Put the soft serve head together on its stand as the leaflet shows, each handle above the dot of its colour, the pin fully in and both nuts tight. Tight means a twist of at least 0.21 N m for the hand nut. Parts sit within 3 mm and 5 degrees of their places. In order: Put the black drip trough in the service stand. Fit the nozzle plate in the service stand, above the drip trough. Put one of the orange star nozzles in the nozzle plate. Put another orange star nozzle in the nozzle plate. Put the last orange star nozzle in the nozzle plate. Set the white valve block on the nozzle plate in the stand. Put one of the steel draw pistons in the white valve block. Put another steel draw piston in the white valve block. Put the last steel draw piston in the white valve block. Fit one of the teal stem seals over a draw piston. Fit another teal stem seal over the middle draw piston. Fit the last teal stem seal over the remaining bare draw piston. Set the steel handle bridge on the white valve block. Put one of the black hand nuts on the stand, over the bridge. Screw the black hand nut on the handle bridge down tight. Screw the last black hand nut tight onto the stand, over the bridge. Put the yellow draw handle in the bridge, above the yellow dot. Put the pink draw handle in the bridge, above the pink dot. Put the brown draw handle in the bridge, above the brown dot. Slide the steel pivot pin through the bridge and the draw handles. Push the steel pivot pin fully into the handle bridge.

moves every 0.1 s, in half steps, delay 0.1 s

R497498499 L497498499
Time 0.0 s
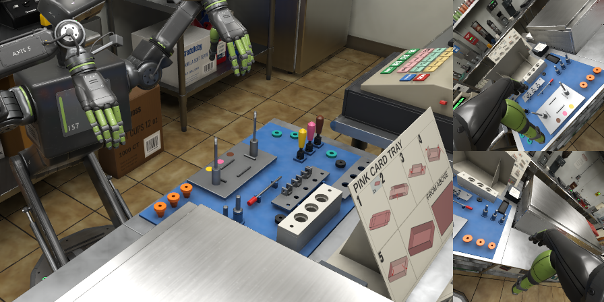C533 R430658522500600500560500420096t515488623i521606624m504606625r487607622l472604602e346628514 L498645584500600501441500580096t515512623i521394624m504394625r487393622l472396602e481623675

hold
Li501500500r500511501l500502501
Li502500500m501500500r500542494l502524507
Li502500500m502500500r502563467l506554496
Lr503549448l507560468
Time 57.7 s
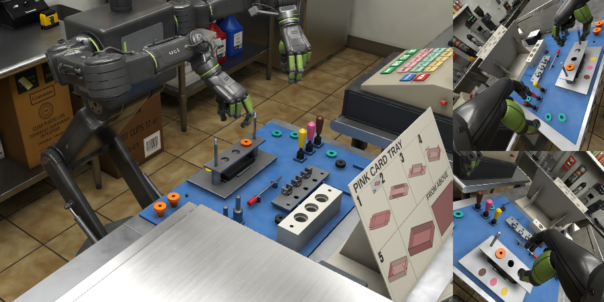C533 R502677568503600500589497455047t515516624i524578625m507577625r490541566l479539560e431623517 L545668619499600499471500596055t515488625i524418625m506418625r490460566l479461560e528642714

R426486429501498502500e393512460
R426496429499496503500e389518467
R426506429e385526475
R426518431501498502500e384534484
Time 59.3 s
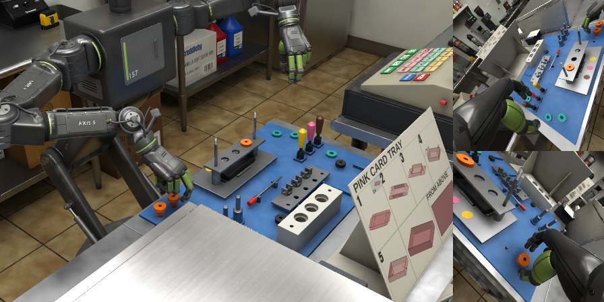C533 R465710532501600501592499462046t515517624i524578625m507577625r490541566l479539560e374646507 L545668619499600500471500596055t515488625i524418625m506418625r490460566l479461560e528642713

hold
hold
R498500501
R500502500t500504500i500496500m500495500
hold
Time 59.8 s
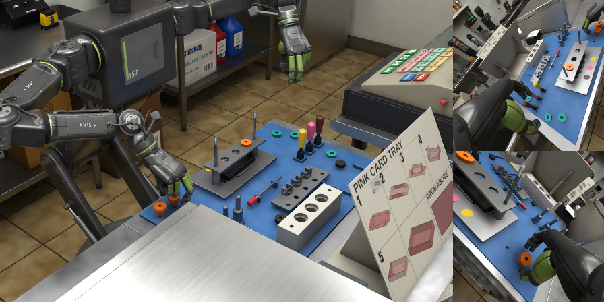C533 R465711532501600501592499462046t515517624i524577625m507577625r490541566l479539560e374647507 L545668619499600500471500596055t515488625i524418625m506418625r490460566l479461560e528642713

Rt500504500i500495500m500495500
R498498501498502501500t500503500i500496500m500495500
Rt500503500i500496500m500495500
R498498501500500500500t500503500i500496500m500495500
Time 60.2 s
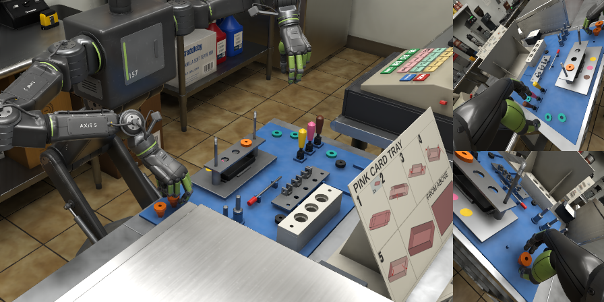C533 R466712531501600500592499461034t515521624i524571625m506570625r490541566l479539560e375647507 L545668619499600500471500596055t515488625i524418625m506418625r490460566l479461560e528642713

Rt500503500i500496500m500495500
Rt500503500i500496500m500495500
Rt500503500i500496500m500495500
Rt500498500i500496500m500501500
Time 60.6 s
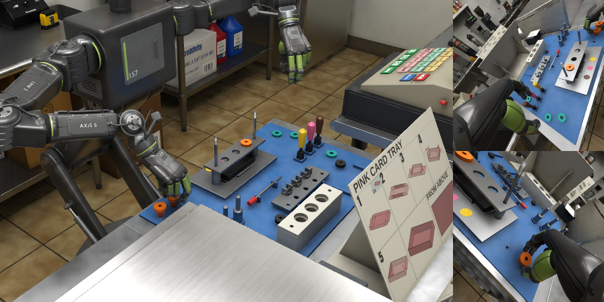C533 R466712531501600500592499461027t515524624i524566625m507565626r490541566l479539560e375647507 L545668619499600500471500596055t515488625i524418625m506418625r490460566l479461560e528642714

Ri500496500
Rt500504500i499500500m500497499
Rt501509499i499498499m500494499r500500499l500501498
Rt500508499r500500497l501500497
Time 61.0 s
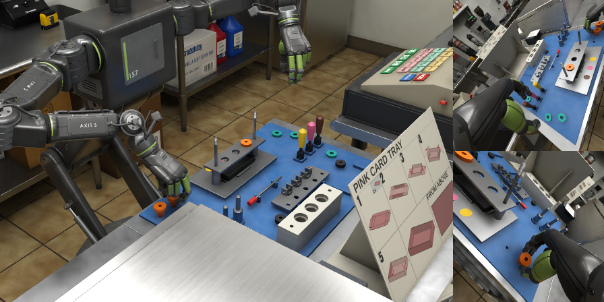C533 R466712531501600500592499461026t515523624i524565625m507564625r490541566l479539560e375647507 L545668619499600500471500596055t515488625i524418625m506418625r490460566l479461560e528642714

Rt500507499i500496499l501500497
Rt500508498m499496498r500500497l501500497
R498496501r500500497
R499482503m500495498l500500498
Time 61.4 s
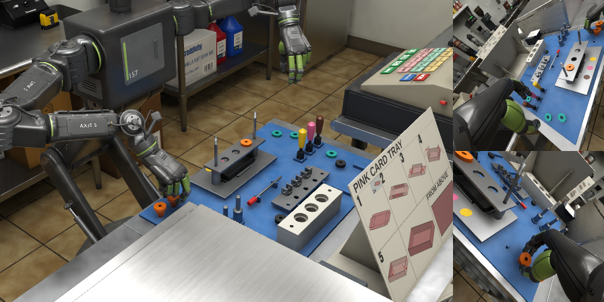C533 R466712531501600500592499461024t515524624i524564625m506563625r490540562l479539556e375647507 L545668619499600500471500596055t515488625i524418625m506418625r490460566l479461560e528642714

R499466504r500500497l500500498
R505448515i499496499l500501498e510476497 Le500502500
R512432532500502500500t500509499r500501497l500501498e527470494 Le498494501
R520430557e551470488
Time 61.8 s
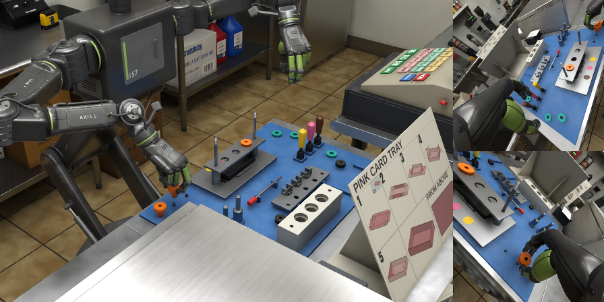C533 R466703534501600500592499461024t515524624i524564625m507563625r491540559l479540553e375644507 L544668619499600500471500596055t515488625i524418625m506418625r490460566l479461560e528642713

R523436574500502500500t501509498l500501499e576468489
R526438584500504500500t501510497r499501499l500501499e596462491
R531440585502504499500t501511497i499495498m499494498e604456499
R541444577502504499500r499501499l500501499e612454511
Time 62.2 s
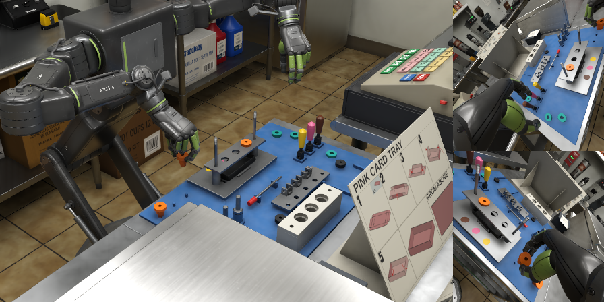C533 R471689550501600500591499459024t515525624i524564625m507563625r490542557l478541552e391637505 L545668619500600500471500596055t515488625i524418625m506418625r490460566l479461560e528641714

R553444569r500501499e617454525
R568450558500504500500e609458529
R581462546e602468538
R586480534501502497500e584484535
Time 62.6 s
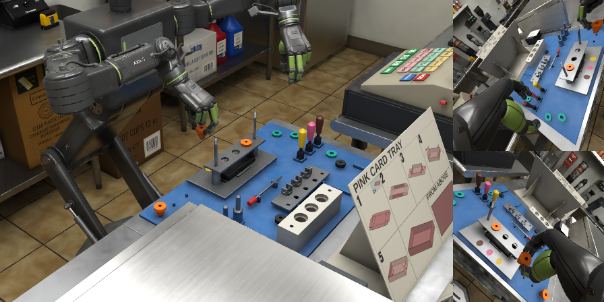C533 R485679564501600500590499456024t515525624i523564625m506563625r490543556l478542551e416627509 L545668619499600500471500596055t515488625i524418625m506418625r490460566l479461560e528641714

R581498525501502497500
R568526517501504497500
R552548507
R532556501
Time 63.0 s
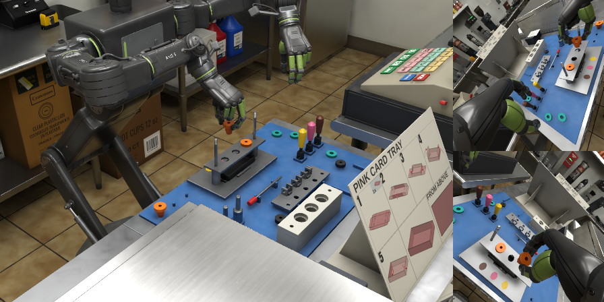C533 R502681569501600501589499454024t515525624i523564625m506563625r490543556l478542551e432626517 L545668619499600500471500596055t515488625i524418625m506418625r490460566l479461560e528641714

R514552498
R503540497
R499526498t500510498i500495499
R496514501
